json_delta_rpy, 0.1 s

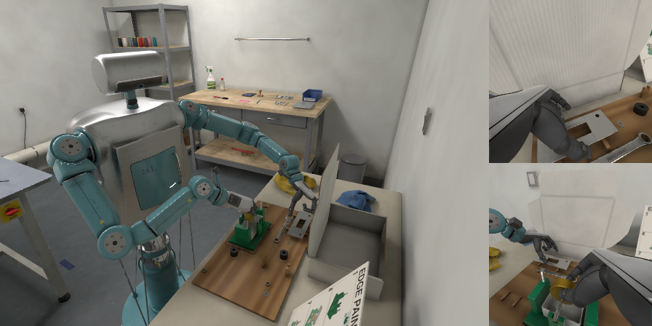R 458 123 128, -8 61 -79, 99 13 0, 4, tips 14 33 124, 16 60 125, 7 45 63. L 600 279 59, 7 -56 -82, -99 -13 0, 53, tips 15 -1 125, 15 -93 126, 6 -44 74. Base. Camera 907 -539 721, -52 73 -45, 82 57 -2

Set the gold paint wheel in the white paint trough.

{"right": {"position": {"x": 0.0, "y": -0.1, "z": -1.1}, "grip": 0.00}}
